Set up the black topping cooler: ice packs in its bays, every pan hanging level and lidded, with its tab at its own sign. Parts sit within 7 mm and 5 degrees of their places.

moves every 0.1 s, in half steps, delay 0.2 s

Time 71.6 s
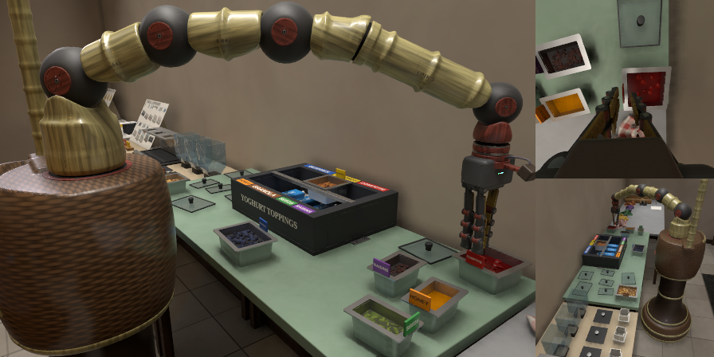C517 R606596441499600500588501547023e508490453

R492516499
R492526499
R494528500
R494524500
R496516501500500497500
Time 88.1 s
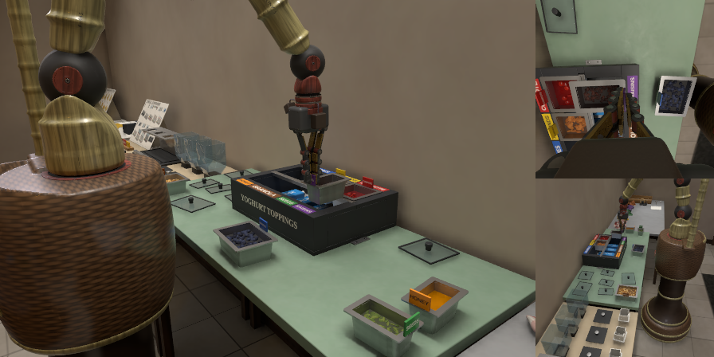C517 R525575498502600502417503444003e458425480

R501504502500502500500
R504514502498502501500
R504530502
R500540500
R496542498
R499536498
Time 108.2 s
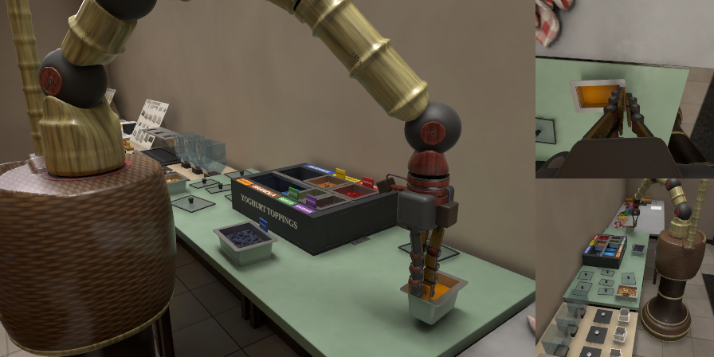C517 R564597407501600500424501435003e488460433

R457406576500502500500
R452412588
R450418593501502502500
R450428593503502503500
R449448591504504502500
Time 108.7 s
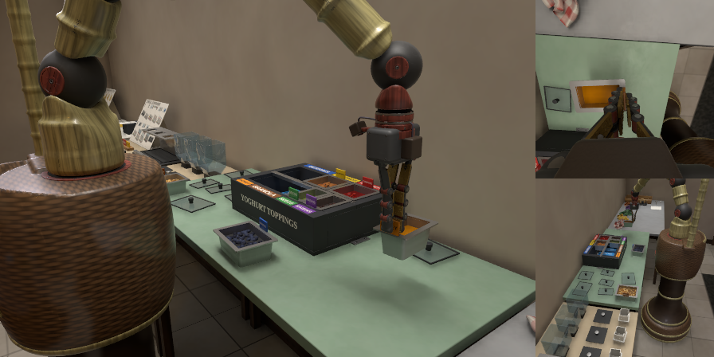C517 R555576424502600499423501436003e475439445

R450470593
R450486593
R450494593501502502500
R450496593
R449496594503502500500
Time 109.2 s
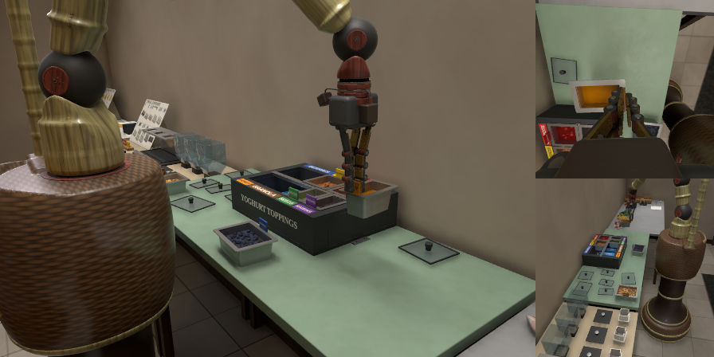C517 R541565451501600500422501438003e463426457

R450496593
R449496591503502500500
R449496591
R450498593503502500500
R450496593503504500500
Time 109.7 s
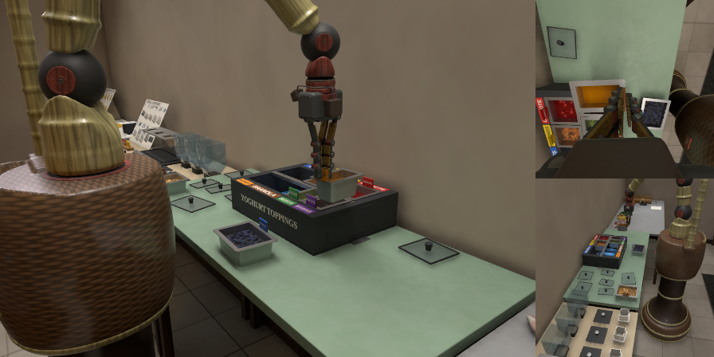C517 R527565476501600500421501439003e454421468

R450496593
R450496593
R450498593502502499500
R450496593
R450496593503502500500
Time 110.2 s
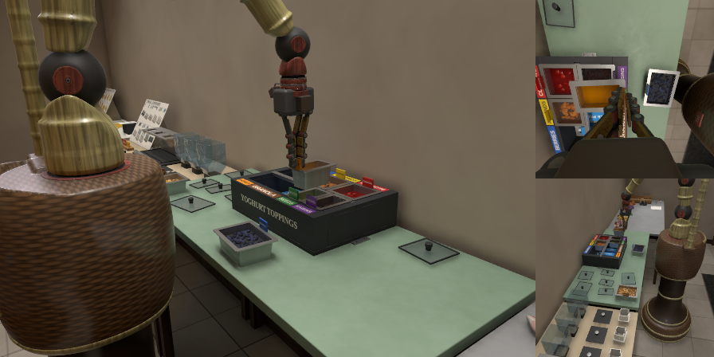C517 R514565501501600500420501440003e446418478

R452496591
R452498591503502500500
R452498591503502500500
R452498591503502500500
R452496591503502500500
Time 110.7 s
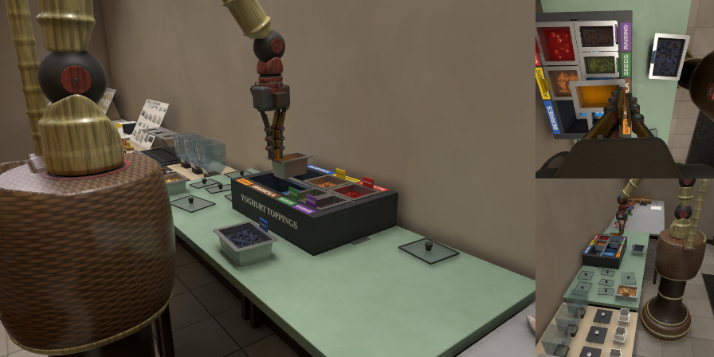C517 R503565524502600500419502442003e440418488

R452498588503502500500
R455506586
R458512580504502502500
R464520568
R472524553503502500500
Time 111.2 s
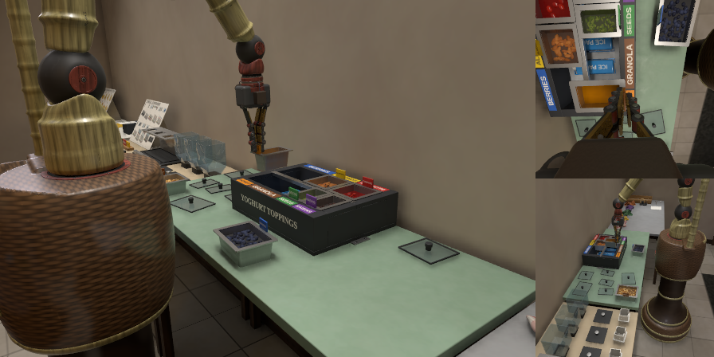C517 R488566551502600500418502443003e436419499

R480526533
R490526519
R495520507
R499512498
R500502497
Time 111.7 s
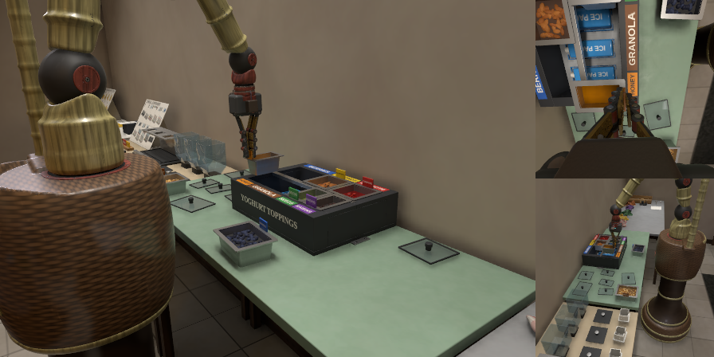C517 R482574562501600501417502444003e437424508

hold
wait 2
R500496497
R503496495
hold
hold
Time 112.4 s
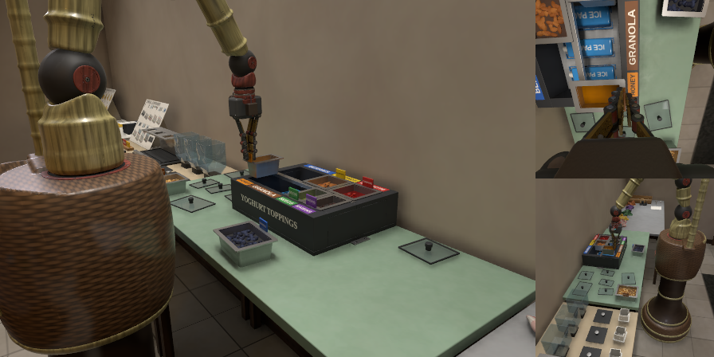C517 R482575562501600502417502444003e437425510

hold
R497496497
R499498496
R500504497499500498500
R503514497
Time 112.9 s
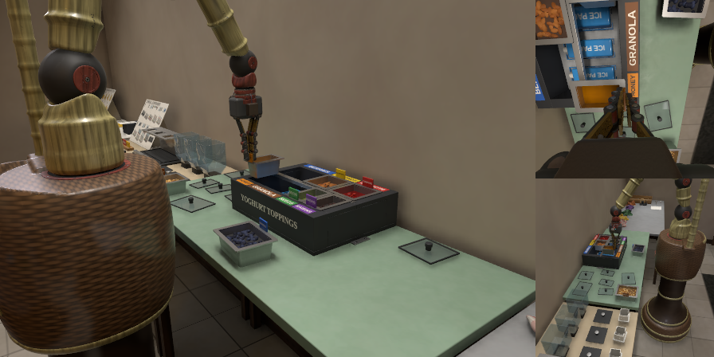C517 R483575561501600502417502444003e438425509

R503530497499498498500
R502542496
R500542497
R497538497
R497528497
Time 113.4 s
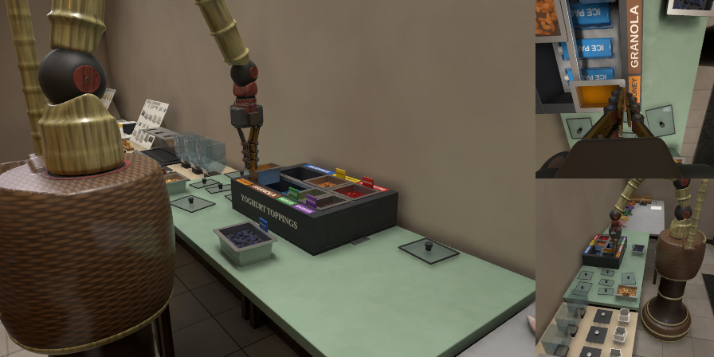C517 R483582561502600500417502444003e441429513

R499520496
R500510497
R500504497
hold
hold
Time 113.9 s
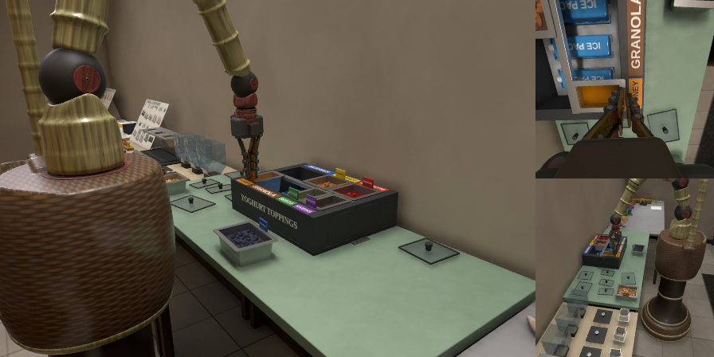C517 R483590561502600500417502444003e443434516

R500496497
hold
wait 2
R499498498500500500514
hold
hold
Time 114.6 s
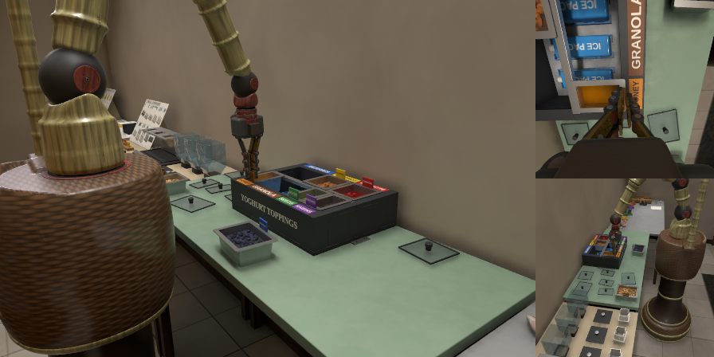C517 R484590561502600500417502444003e443434516

hold
hold
hold
R499496496
hold
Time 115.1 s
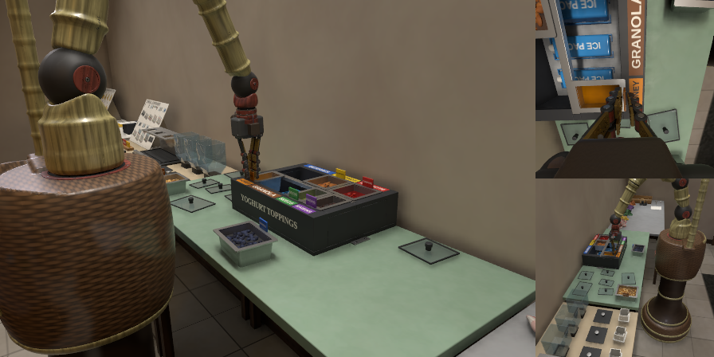C517 R483590561502600500417502444011e444434517

hold
hold
R499486498
R499472498
R493454501502498499500
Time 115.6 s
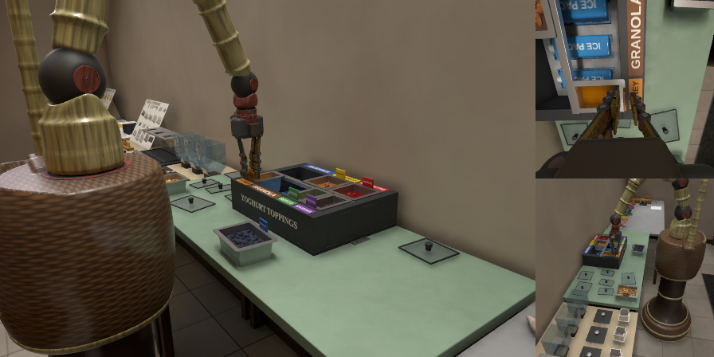C517 R483590561502600500417502444020e443434516

R482446507500494500500
R463458521500482500500
R445478537500472500500
R424492552498464501500
R411496563500456503500
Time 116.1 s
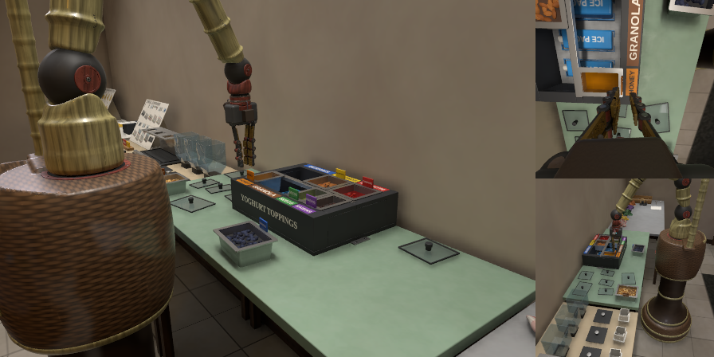C517 R478580565503600501423502436020e438428513

R406498565501452502500
R406498562501454502500
R406496562501454502500
R404496564501452502500
R404498564501452502500
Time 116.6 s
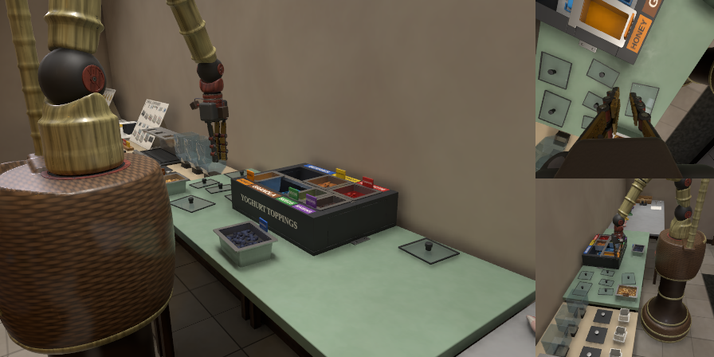C517 R456580580502600501451501413020e426428521

R406498565500452503500
R406496565500454503500
R404496566501454502500
R404498564501452502500
R404500564501452502500
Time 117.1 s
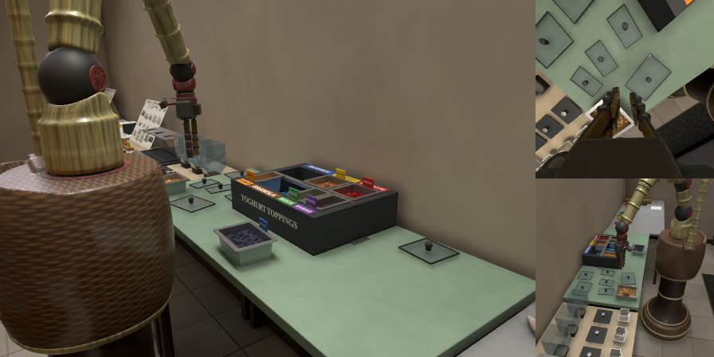C517 R428580600502600500498500400020e414431531

R406506565503454503500
R409518562501454502500
R418534555501458502500
R431546546501466502500
R451550532501476502500
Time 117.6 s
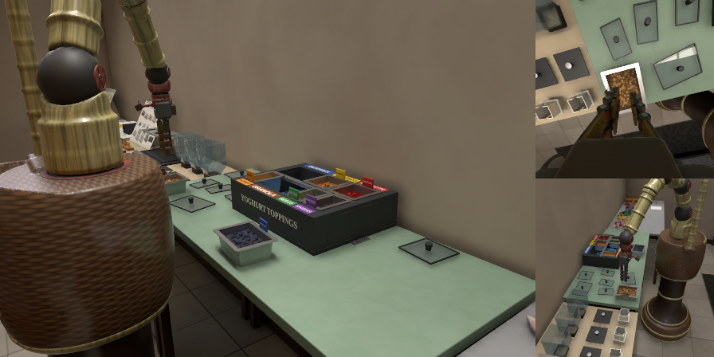C517 R402583618501600501541500409020e401438541

R470546520501484502500
R485534507501492502500
R496520501
R500506497
R500498497501500502500
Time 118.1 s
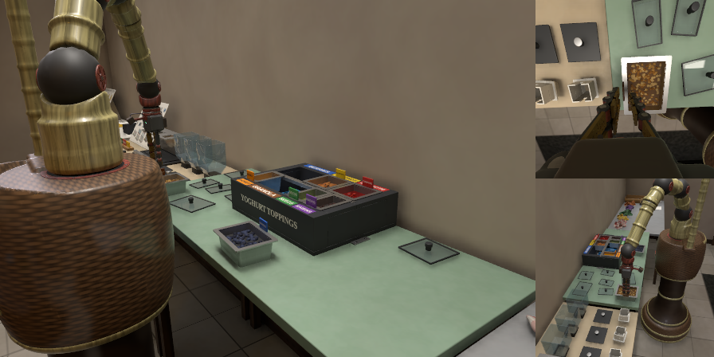C517 R392595625501600500556500417020e395450551

hold
hold
R503506500
R505516503
R504524502499500498503
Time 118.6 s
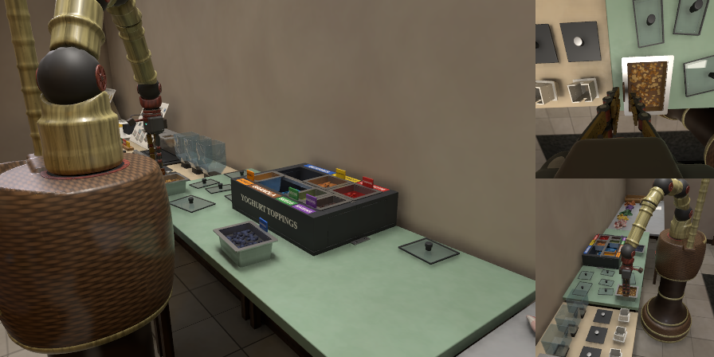C517 R392596625500600501556500417020e395450551

R502528499
R497524497
R499516496
hold
R500498497
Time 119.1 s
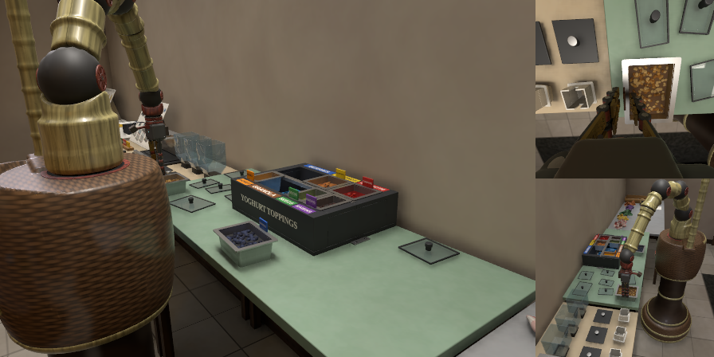C517 R393603626501600500556499417021e395456554

hold
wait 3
R500496497500500500477
hold
hold
hold
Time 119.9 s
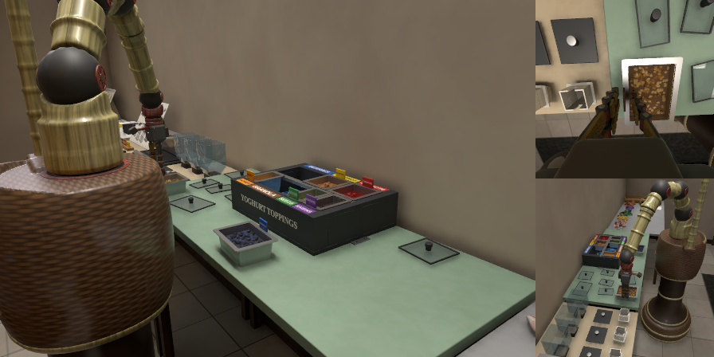C517 R393604626501600500556499417023e395456555

hold
hold
hold
hold
hold
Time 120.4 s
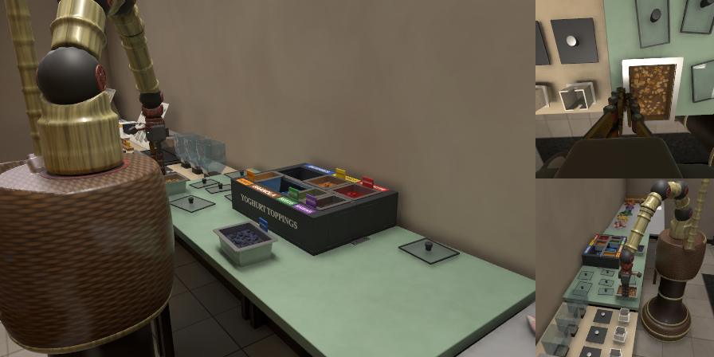C517 R393604626501600500556499417004e395456555

hold
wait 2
R499486496
R500472494
R508450491502496499500
R518432482500492500500
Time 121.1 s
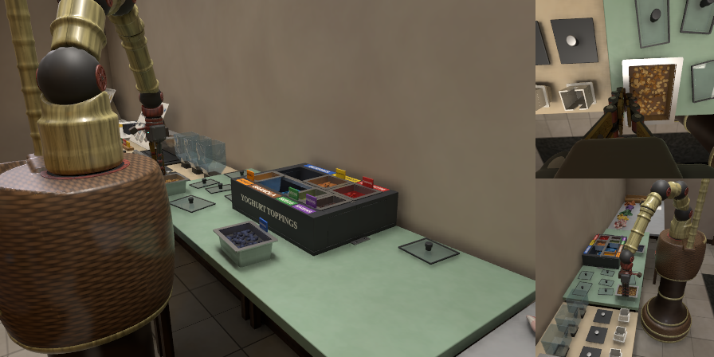C517 R393604626501600500556500417003e395456555

R534416469500486500500
R550410457499480498500
R565408444496472498500
R573410435496468498500
R577416434497468500500
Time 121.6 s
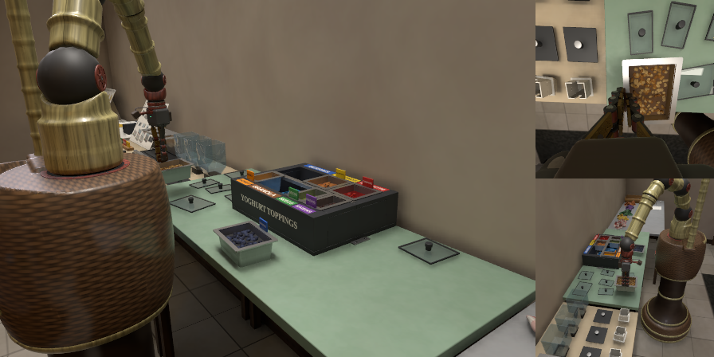C517 R400586620501600502564501423003e399442544

R577426434497468497500
R577446434497466497500
R576464432496466498500
R578482431496466498500
R579492432497466497500
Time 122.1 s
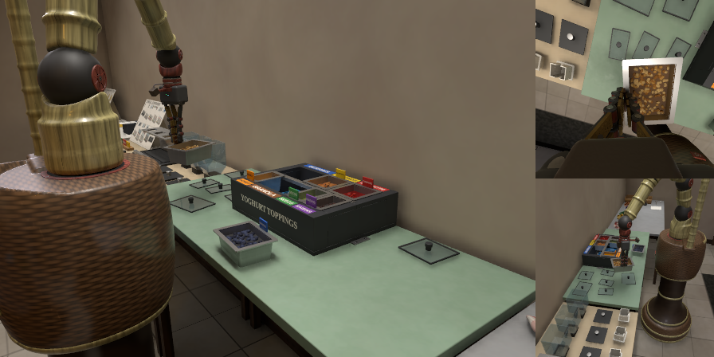C517 R421567603501600501584500446003e408425526

R579496432497468497500
R579496432497468497500
R579496432497466497500
R578496431497466497500
R579496432497468497500
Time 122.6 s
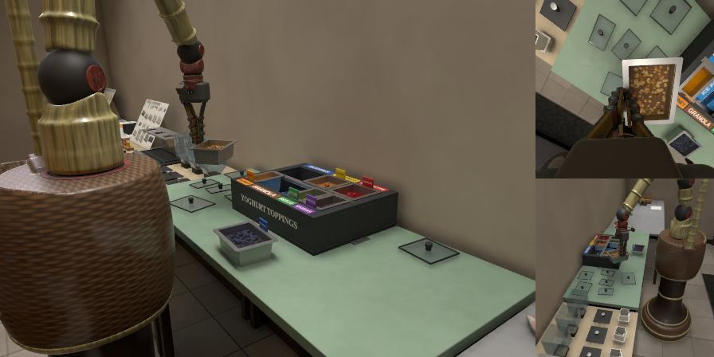C517 R442565585501600501597499475003e417420515

R579496432497468497500
R579496432499466496500
R579496432500466497500
R578496431499466498500
R579496432497466497500
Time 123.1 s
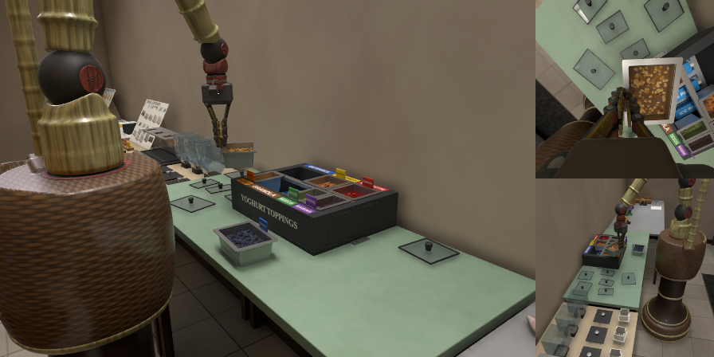C517 R463565568502600501600498506003e425418507

R579496432497468497500
R579496432499468496500
R575498433499468496500
R569502439499470496500
R559514449499476498500
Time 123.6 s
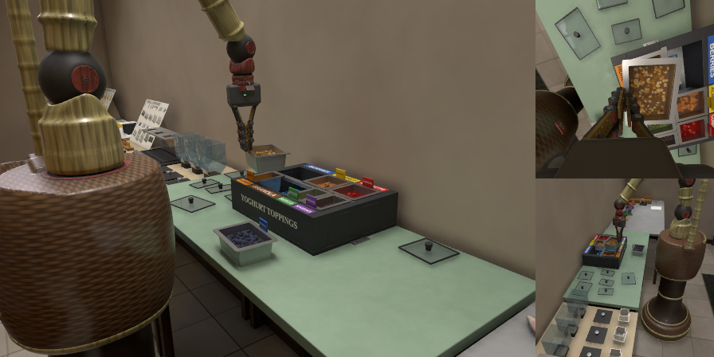C517 R482565552501600501594499533003e433418499

R546526461499480498500
R530534474500486497500
R518536484500492497500
R508524491
R502512496
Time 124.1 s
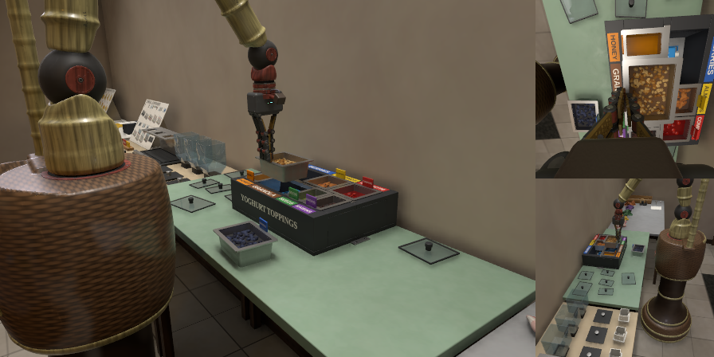C517 R498571538502600501583498555003e442421497

R500502497
hold
hold
R497504500
R496514501503500500500
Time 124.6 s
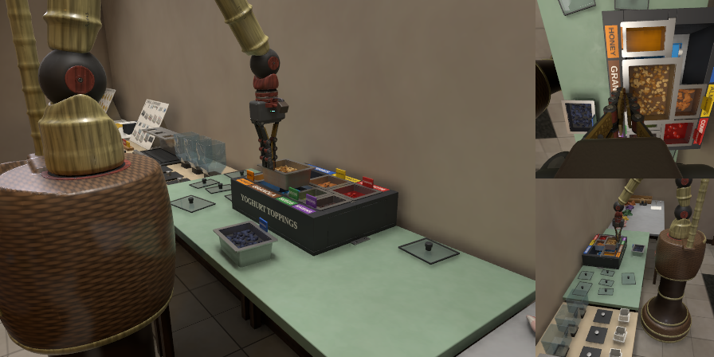C517 R500576537502600501583498556003e445424498

R497530500
R499538498
R500540497
R500534497
R497526497
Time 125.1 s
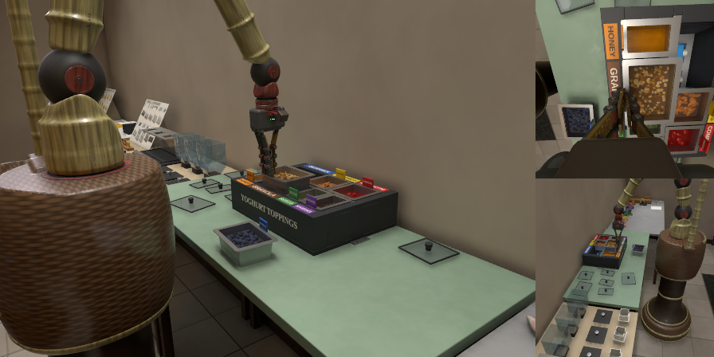C517 R499582538501600501583498556003e449428501

R497518497
R500510497
R500504497
hold
hold
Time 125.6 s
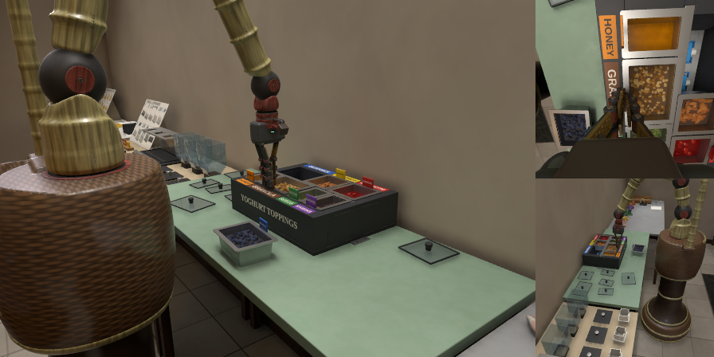C517 R499590538502600502583498556003e452432503

R499498498500500500514
hold
R500498497
hold
hold
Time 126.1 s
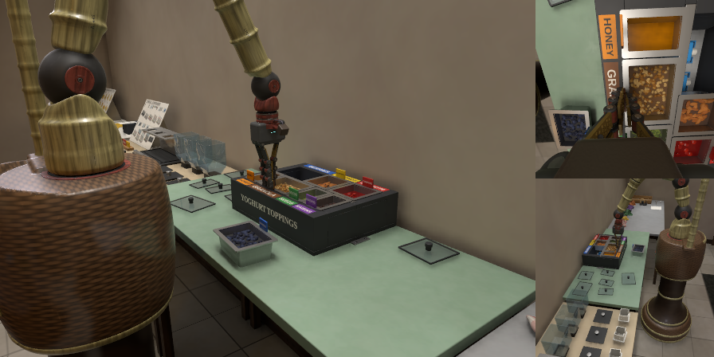C517 R499590538501600501583498556003e453432504

hold
hold
hold
R499486498
R499470496
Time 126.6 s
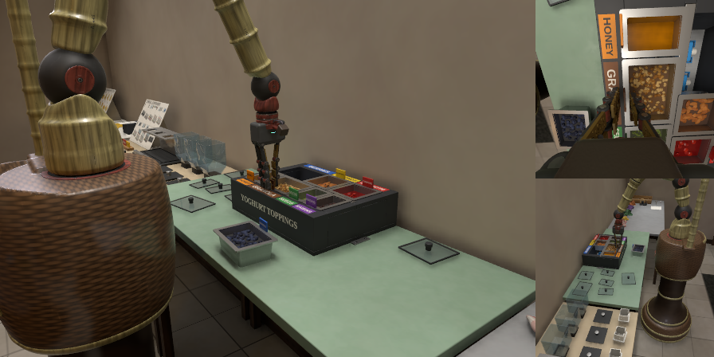C517 R499591538502600501583498556020e452432504

R499452490
R496446480
R493460458500502500500
R492482433498504501500
R493504409498506501500
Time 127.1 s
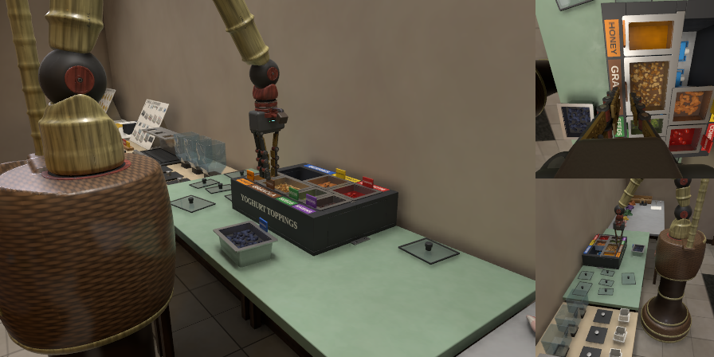C517 R499581535502600502583497556020e448427500

R491518394498506501500
R486526385498506501503
R487528390498506501500
R486532404497506500500
R491532421497504500500
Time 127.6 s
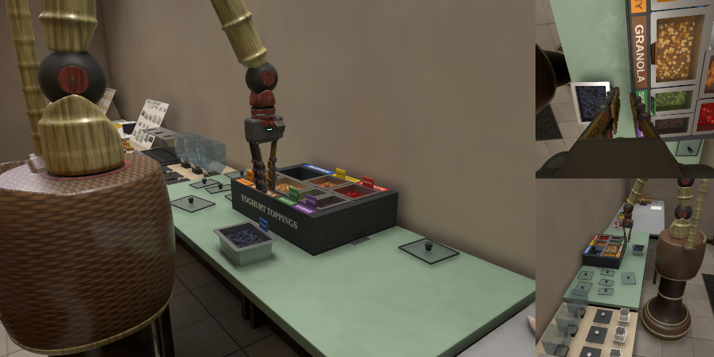C517 R497584512501600501585498552020e448424488

R493532446497502500500
R497530466497502500500
R497524484
R498516494
R499506498
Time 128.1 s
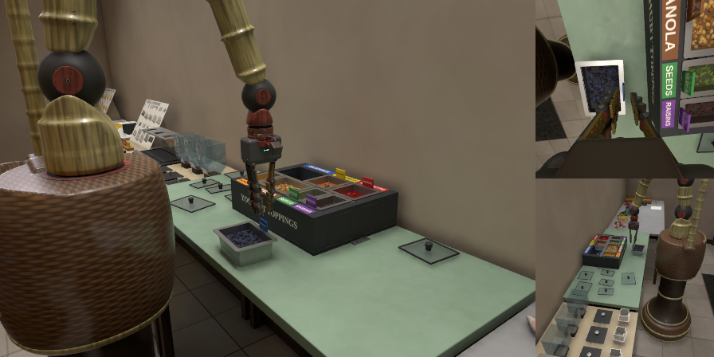C517 R495593494500600500587499549023e454428481

R497500500
hold
hold
hold
hold
hold
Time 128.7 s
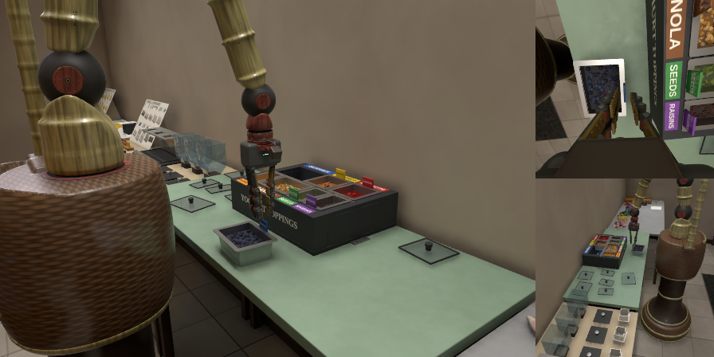C517 R494595493501600500587500549023e455430482

R498498501
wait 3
R496506498
R494518500
R497526500
R499528498
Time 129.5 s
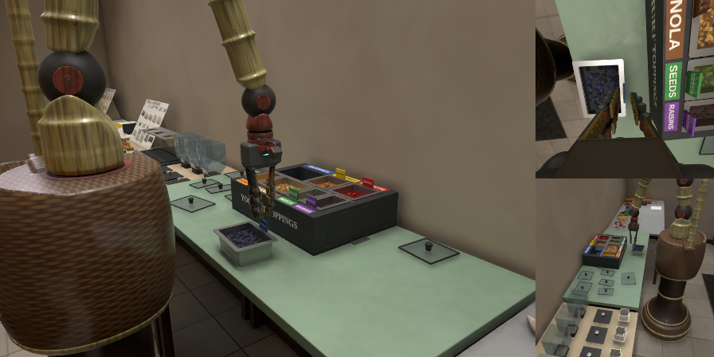C517 R494596494501600500587500549023e456430482

R499524498
R497516500
R497506500
hold
R499498498
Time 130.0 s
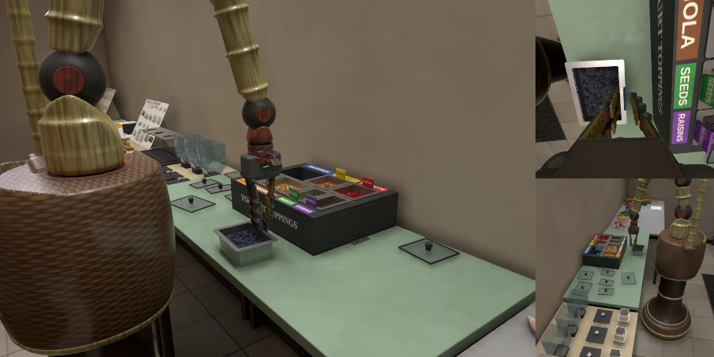C517 R494603494500600500587500549023e460435484

hold
R499498498500500500477
hold
hold
hold
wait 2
